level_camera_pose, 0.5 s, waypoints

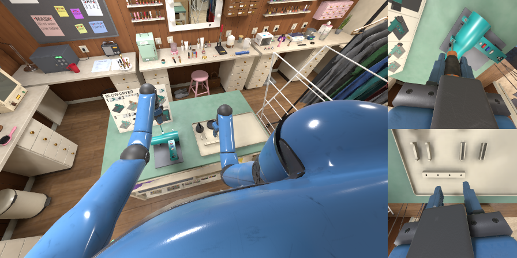R 163 738 457, 0 100 0, 91 0 42, 42. L -220 640 497, 0 100 0, 61 0 -79, 30. Base. Camera 860, 0 83 56, 100 0 0
R541685364500600500591500542042 L445660374500600500561500421030 B500500500

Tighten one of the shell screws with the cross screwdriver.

L445661373500600500457500410000
